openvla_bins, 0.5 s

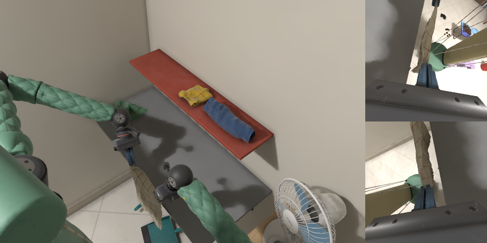R -87 313 1138, -38 57 73, 76 -25 60, 2. L -227 186 1261, 22 97 12, -78 25 -57, 2. Base. Camera 1164, 0 -69 -72

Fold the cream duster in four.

160 130 165 136 136 120 0 160 129 166 137 136 119 5 128 128 128
